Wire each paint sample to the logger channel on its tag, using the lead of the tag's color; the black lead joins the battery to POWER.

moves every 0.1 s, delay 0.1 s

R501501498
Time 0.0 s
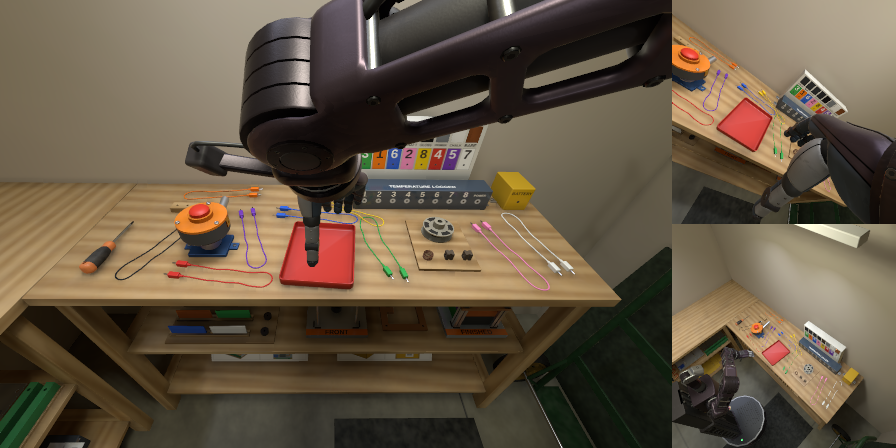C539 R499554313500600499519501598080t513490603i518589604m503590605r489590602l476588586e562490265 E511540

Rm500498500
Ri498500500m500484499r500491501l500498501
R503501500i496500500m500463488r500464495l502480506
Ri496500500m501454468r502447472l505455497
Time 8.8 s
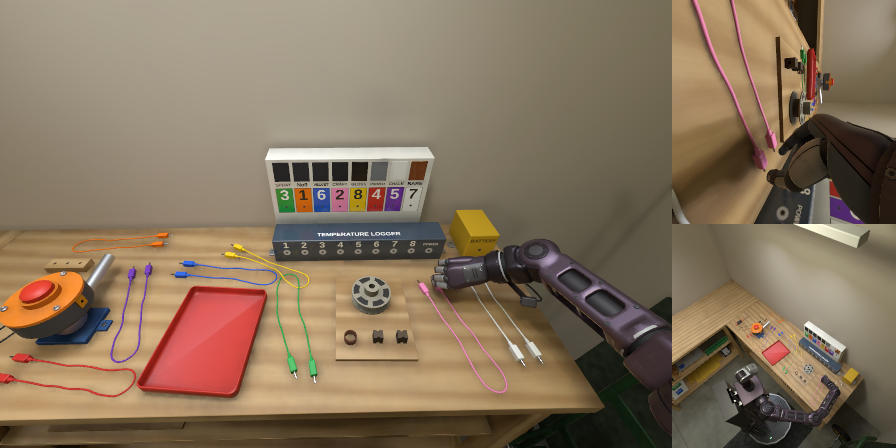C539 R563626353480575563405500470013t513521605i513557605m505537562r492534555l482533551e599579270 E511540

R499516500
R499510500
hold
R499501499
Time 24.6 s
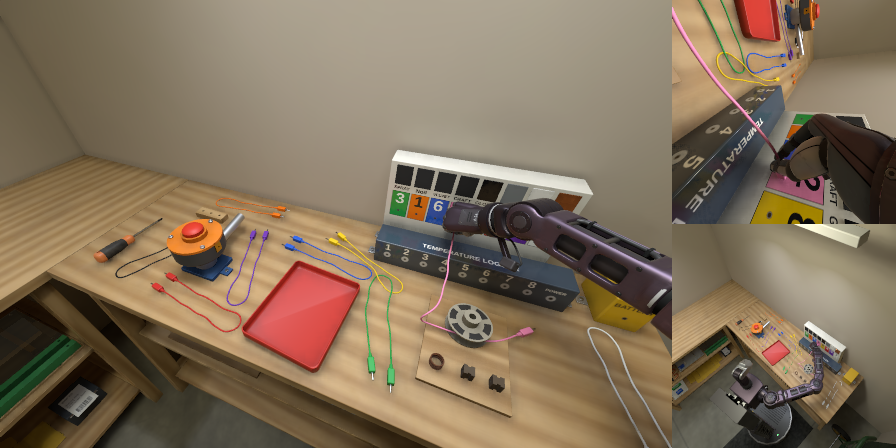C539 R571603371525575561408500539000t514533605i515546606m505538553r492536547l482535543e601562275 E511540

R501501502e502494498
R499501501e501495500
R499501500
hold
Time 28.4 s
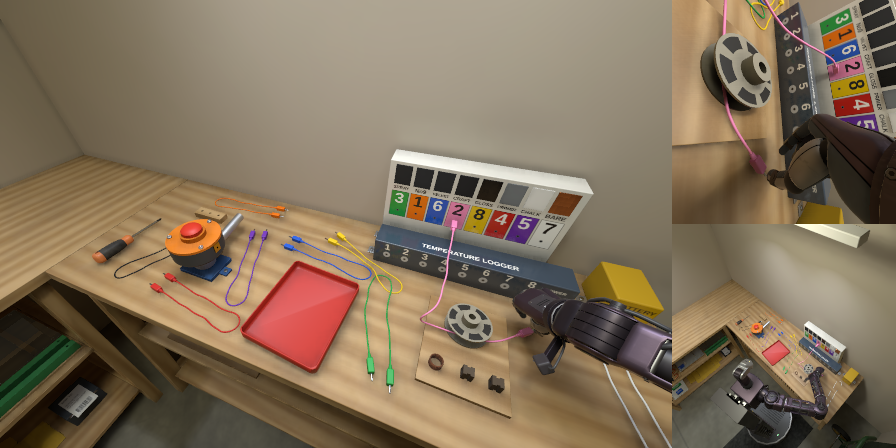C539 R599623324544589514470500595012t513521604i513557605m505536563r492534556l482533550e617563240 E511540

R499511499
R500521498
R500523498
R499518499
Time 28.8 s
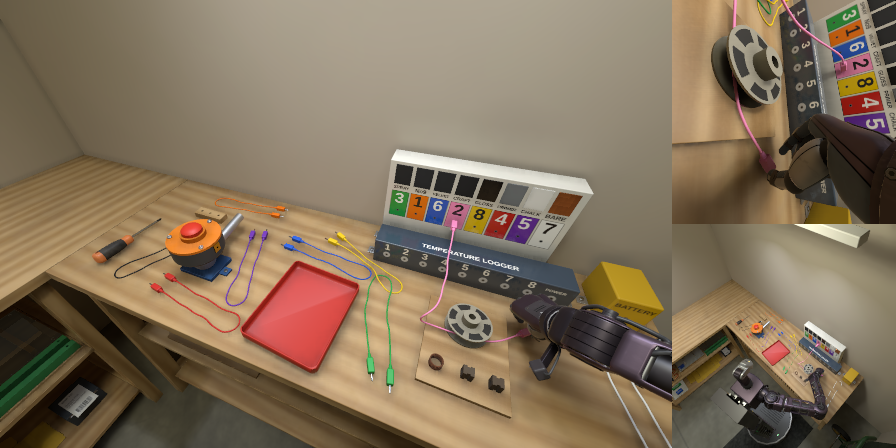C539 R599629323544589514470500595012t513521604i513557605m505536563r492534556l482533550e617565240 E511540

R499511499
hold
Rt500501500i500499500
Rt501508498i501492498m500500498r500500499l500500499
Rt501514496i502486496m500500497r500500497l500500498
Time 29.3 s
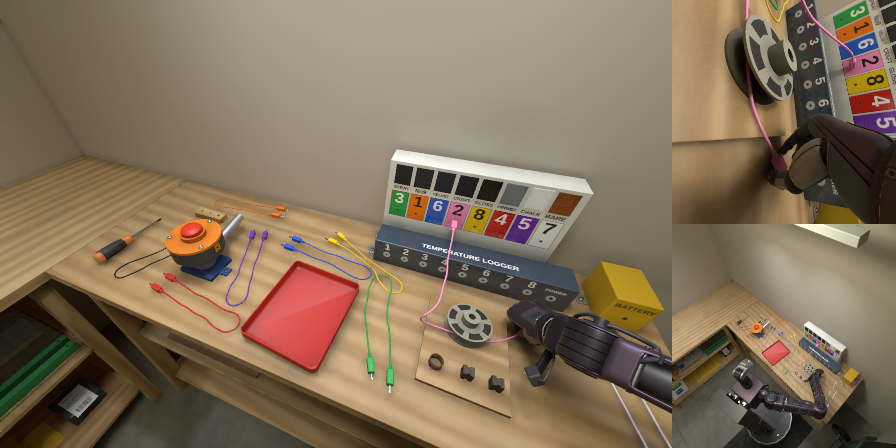C539 R599632323544589514470500595012t512522604i513557605m505536563r492534556l482533550e616567241 E511540

Rt501514496i502486496l501500498
Rt500503500i500497500m500500497r500500498l501500498
Rt500499501i500501501r500500498l501500498
Rm500500497r500500498l500500498
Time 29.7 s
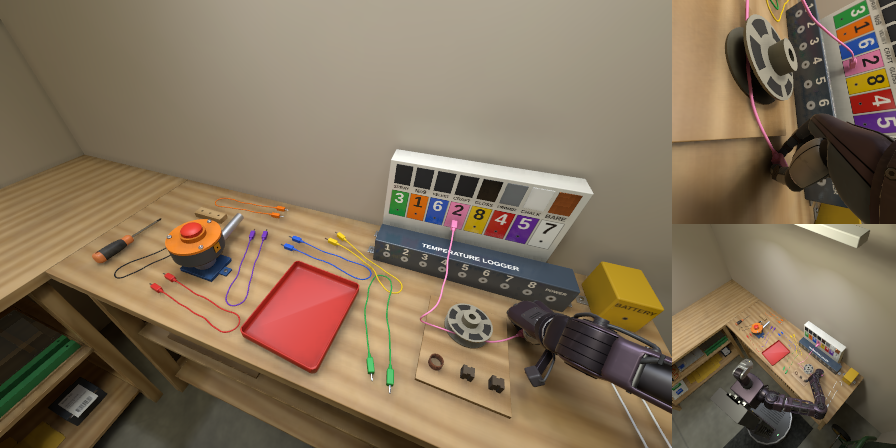C539 R599632323544589514470500595002t513528603i514550604m505536559r492534553l483533548e616567241 E511540

Rt500502500i500499500r500500498
Rt500503500i500498500m500501498r500501498l500501499
hold
Rt500504499i500497499
hold
R500495500t501507498i501494498l500500499
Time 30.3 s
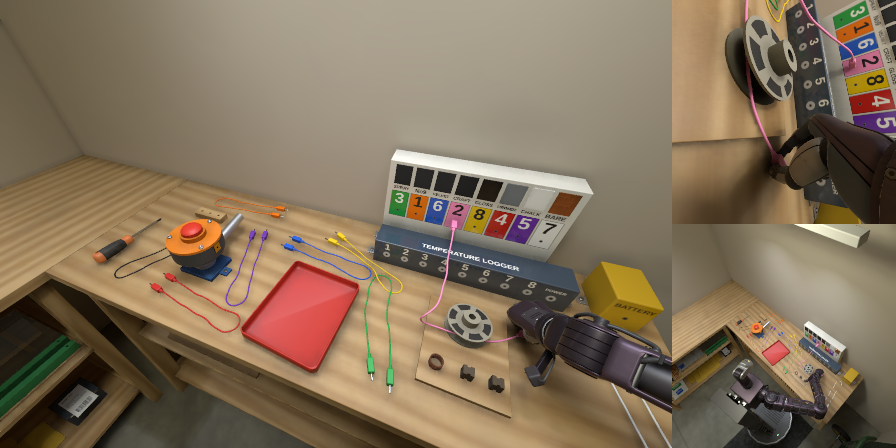C539 R599632323544589514470500595003t513528604i513551605m505537556r492535550l482534545e616567241 E511540

R499482500m500500499r499501499
R497470499500499501500m500500498r499501498l500501498
R493463496499498502500
R487463492498495504500r500501498
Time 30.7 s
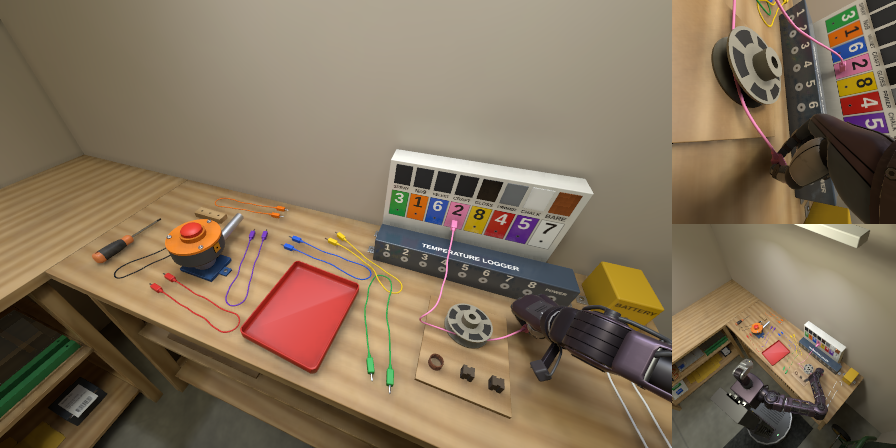C539 R599625323543589514469500595002t513529604i514550604m505537555r491535549l482534544e617564239 E511540

R479467488497492506500
R474471485497489508500t501509498i501492498m500501499
R471474484496488509500t501510497i501490497
R470476483495488509500t501512496i502488496
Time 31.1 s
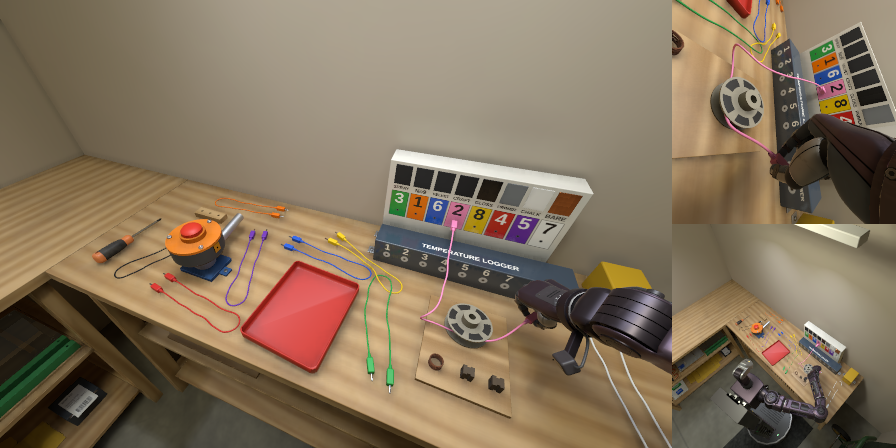C539 R591611319534593515459500591002t513529604i514550605m506538553r491536547l482535543e619559234 E511540

R469476483494488509500t501514495i502486495
R469476483494487509500t502515494i503484494
R468476484494487509500t502516493i503484493
R469477484494488509500t502517494i503483493
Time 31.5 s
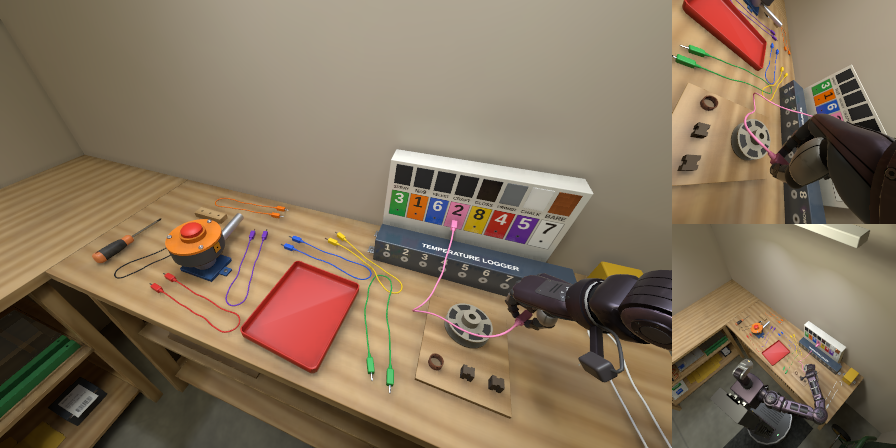C539 R578601312520597513444500583002t513529604i513550605m506538553r491536547l482535543e619555231 E511540

R469477484493488508500
R471479485493488508500
R475482488494490506500e498490507
R482488491495493504500
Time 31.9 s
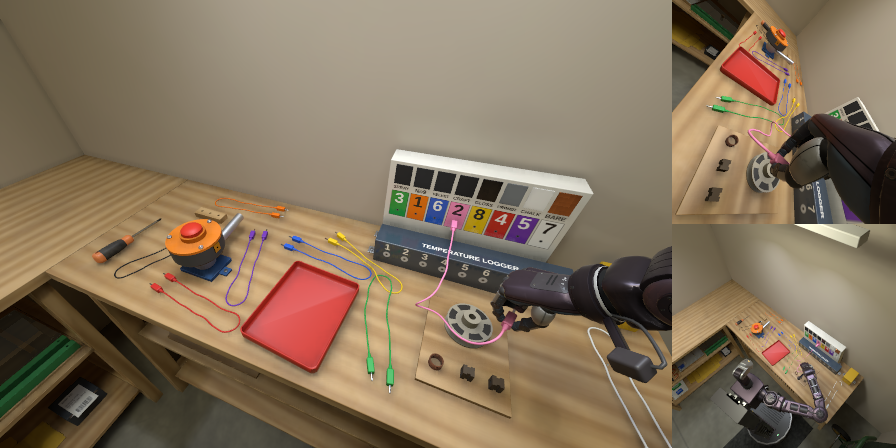C539 R566591305507600506430500571001t513530604i514550605m506538553r491536547l482535543e619553233 E511540

Rt502514494i502485494l500500499
Rt501508497i500491497
Rt501506498i500493498
R499501500t501507498
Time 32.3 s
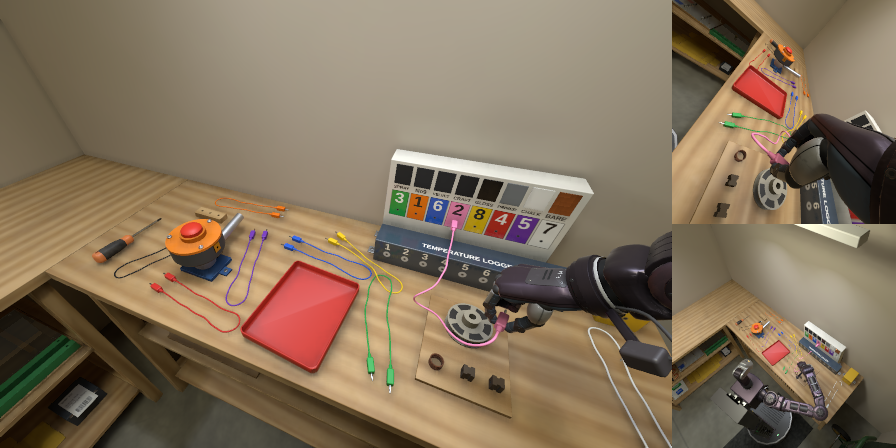C539 R561587302503600502426500567002t513529604i514550605m506538553r491536547l482535543e619551235 E511540

hold
hold
R499501501
hold
R498501501
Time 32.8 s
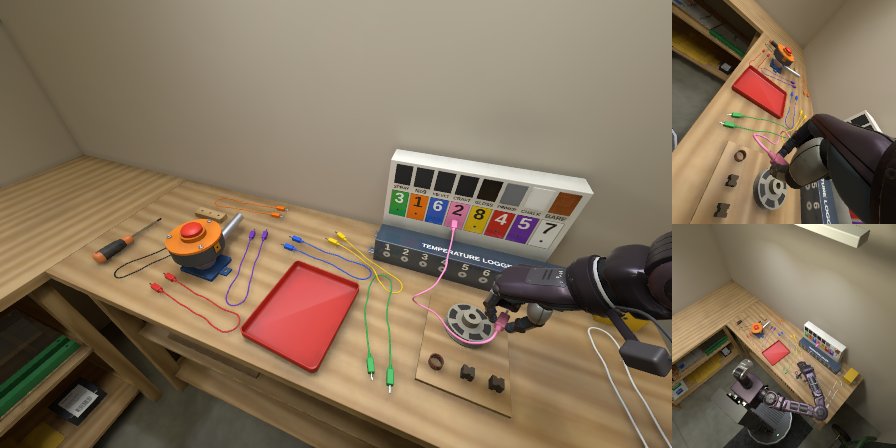C539 R561587302503600502426500567002t513529604i513550605m506538553r491536547l482535542e619551235 E511540

hold
hold
hold
R493503512502498499500
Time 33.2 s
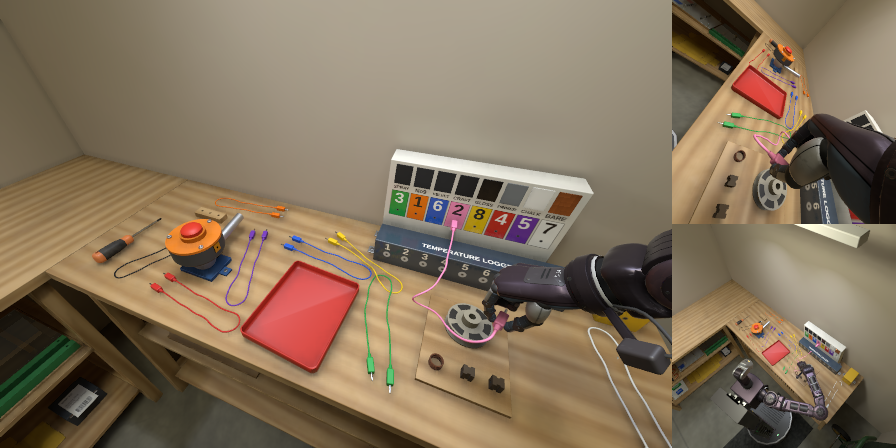C539 R561587303503600502426500567002t513529604i513550605m506538553r491536547l482535542e619551235 E511540

R487506526504496497500
R481513537506493495500
R479520542508492493500t501509497i502490496
R479526543510491493500t501511497i502488496
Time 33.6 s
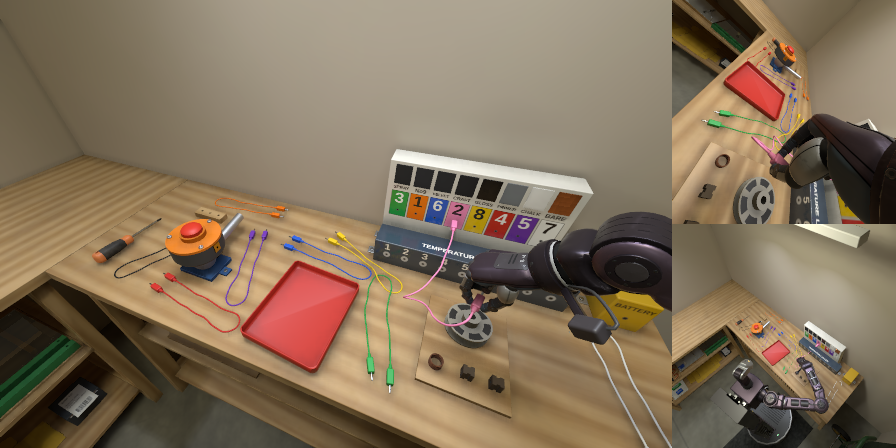C539 R556591314507599509421500562002t513529604i513550605m506538553r491536547l482535542e616551245 E511540

R480529541511490493500t501513496i502487495
R480531540511490494500t501515494i502486494
R480532539511490494500t502517493i503484493
R480531540511490494500i503483493e479512531
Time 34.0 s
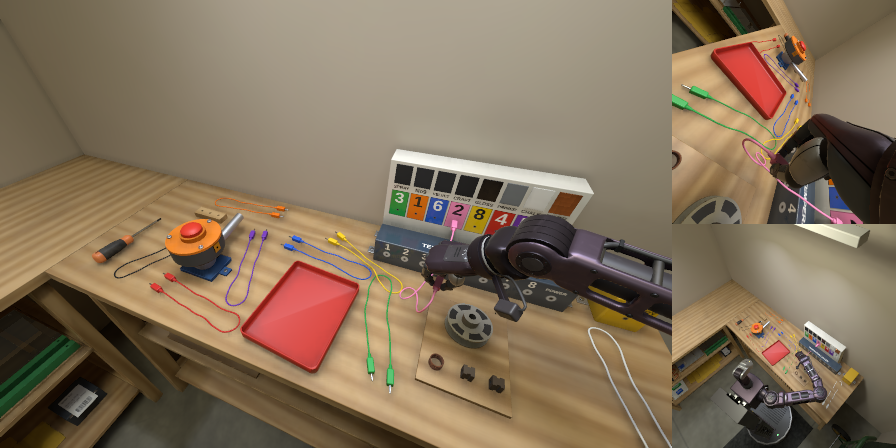C539 R548603332514596524414500550002t513529604i513550605m506538553r491536547l482535542e609556262 E511540

R480529541511491495500e477511530
R481525541510492496500
R484522539509494496500
R491524530506496498500
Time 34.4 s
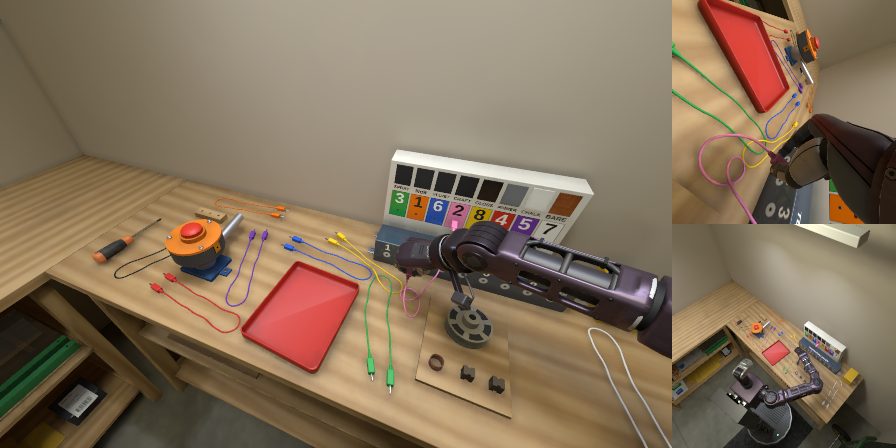C539 R541614349516591539408500539001t513530604i513550605m506538553r491536547l482535542e600562274 E511540

R499527520503498499500
R503525512
R503519509t501514495i503485494
R501511505t501508498i502491497
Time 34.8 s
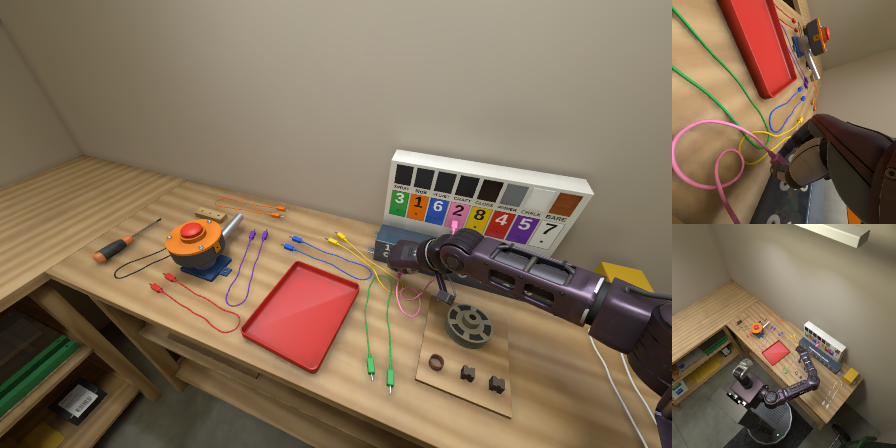C539 R540624358516589542407500537001t513530604i513550605m506538553r491536547l482535542e593568280 E511540

Rt500506498i501492497
hold
Rt501507498
Rt501508498i501493498
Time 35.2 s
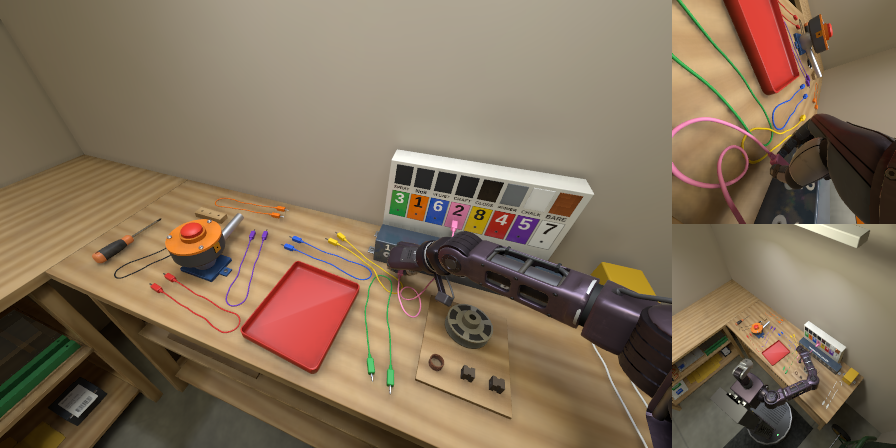C539 R541625359516589542407499537003t512528604i513550605m506538553r491536547l482535542e592570280 E511540

hold
hold
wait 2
R500500499
hold
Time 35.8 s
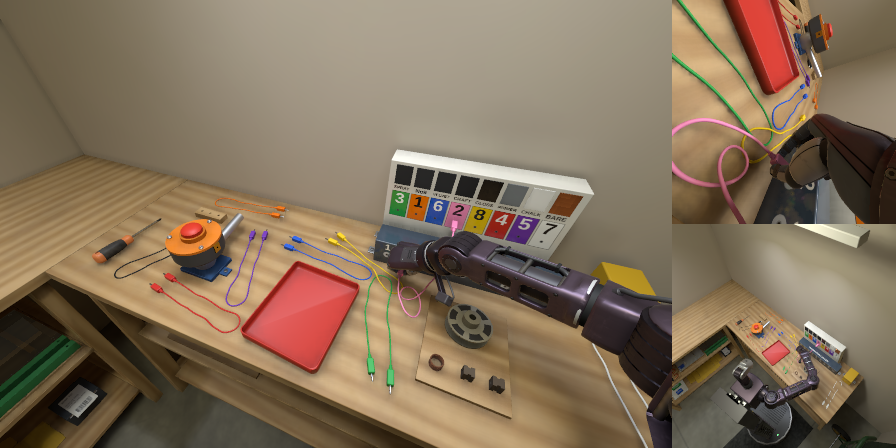C539 R541625359516589542407500537002t513529604i513550605m506538553r491536547l482535542e592570280 E511540

hold
hold
R501502501495501502500
R502503503490502504500
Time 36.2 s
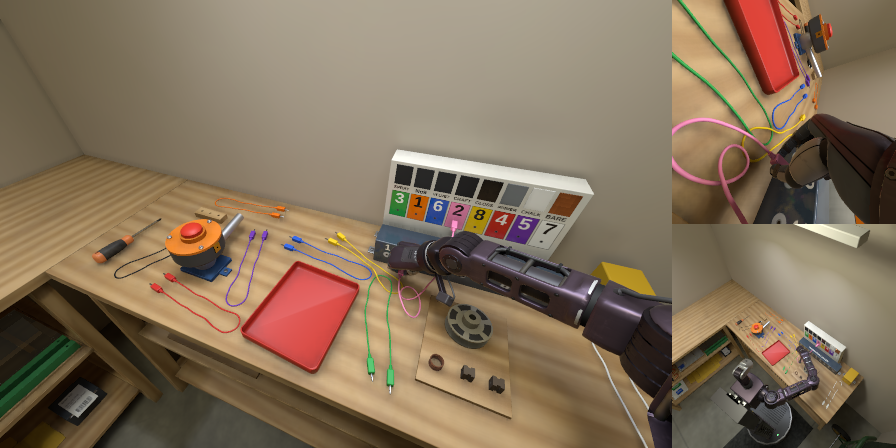C539 R541625359516589542407500537002t513529604i513550605m506538553r491536547l482535542e592570280 E511540

R501502504492501503500
R501502505
R501501505
R502500505
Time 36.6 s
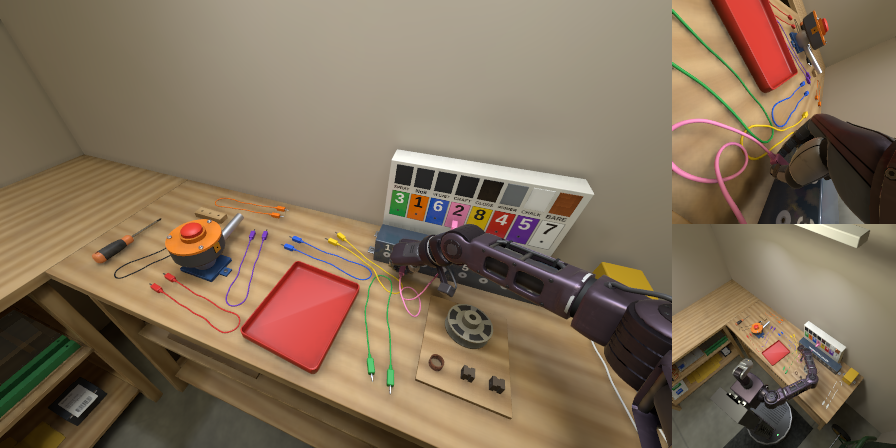C539 R542626360513593533408500538002t513529604i513550605m506538553r491536547l482535542e589570282 E511540

R501500504
R501500504
R500499504
R500499503t501509497i501490497
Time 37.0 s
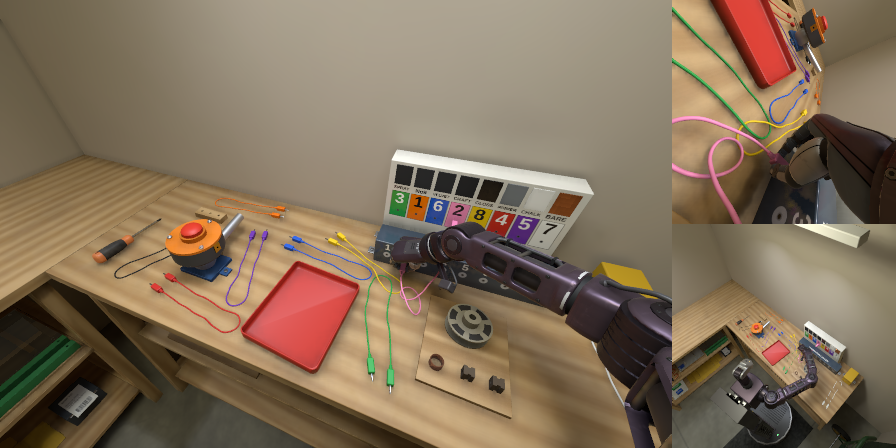C539 R543626362513593533408500538002t514529604i514550605m506538553r491536547l482535542e588571283 E511540

R500500502t500511496i501488496
Rt500513495i502487495
Rt501515495i503485494
Rt501516494i503483493
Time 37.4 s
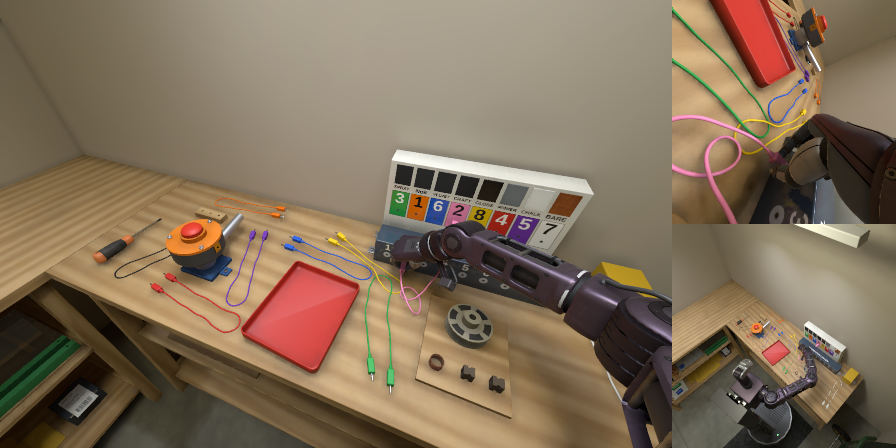C539 R543626363513593533407500538002t514529604i513550605m506538553r491536547l482535542e588571284 E511540

Rt501517493
hold
hold
hold
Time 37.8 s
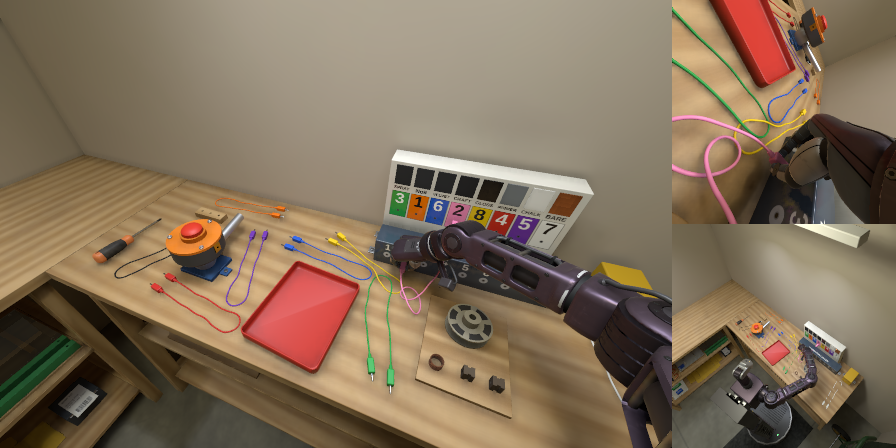C539 R543626363513593533407500538001t513530604i513550605m506538553r491536547l482535542e588571284 E511540

hold
R503499503
R505497506t502526488i505474486l500500501
R506497507t504533482i507467479
R506499507t504533481i507467478
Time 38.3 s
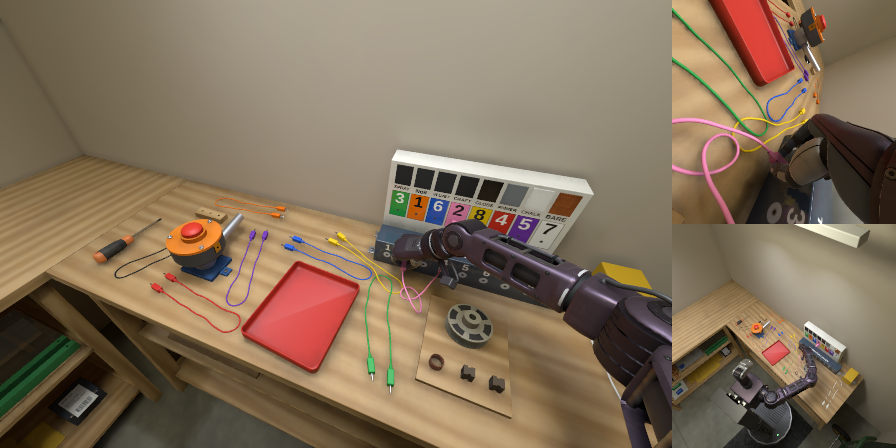C539 R544625364513593533407500538001t513530604i514550605m506538553r491536547l482535542e588571284 E511540

Rt504533481i507466478
hold
hold
R502500502
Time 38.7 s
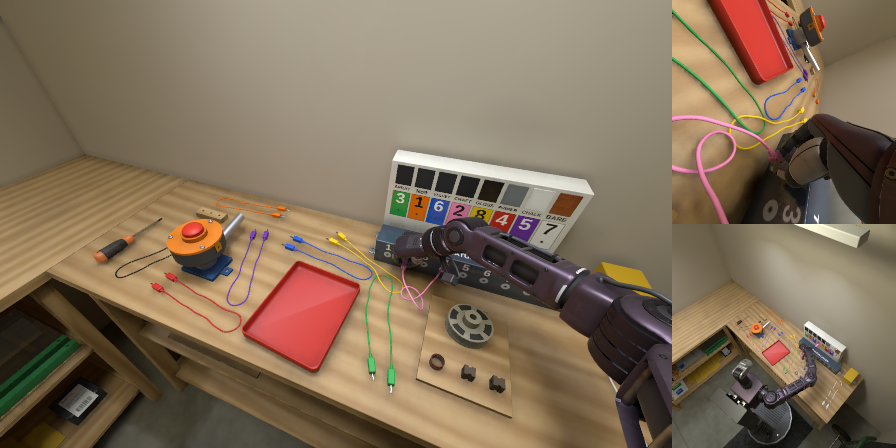C539 R544625365513593533407500538000t514531603i514550605m506538553r491536547l481535543e587571285 E511540

R501501501
R500501500
R500501499
hold
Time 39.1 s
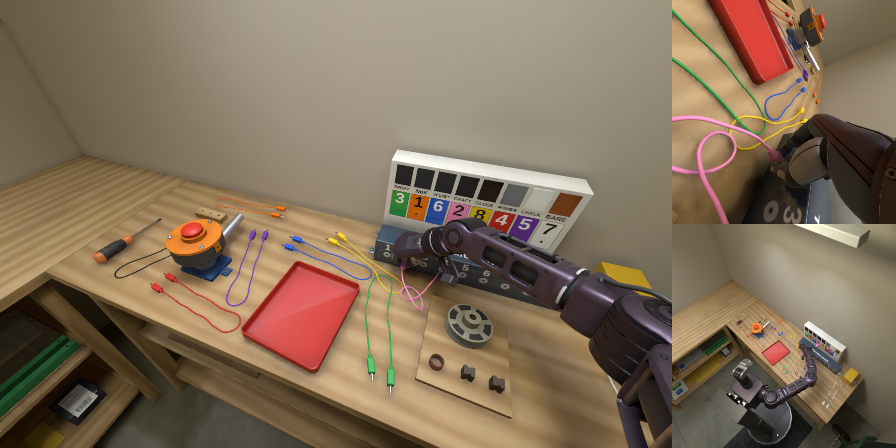C539 R544625364513593533407500538000t514531603i514550605m506538553r491536547l481535543e587571284 E511540

R500500500
hold
hold
R499500499t501518492i503480491
Rt500501500i500499500
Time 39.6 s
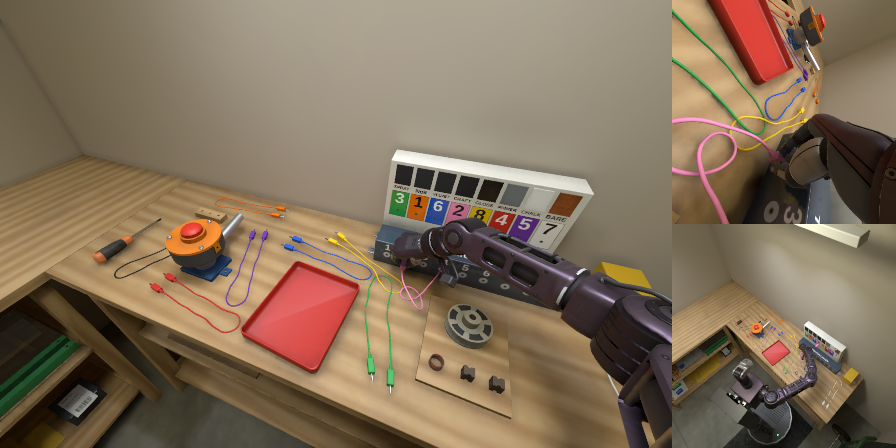C539 R544625364513593533407500538000t513531604i514550605m506538553r491536547l481535543e587571284 E511540

R499501498t500498500i499502500
R498501497t500497500i498503500
R497501495
R495501492
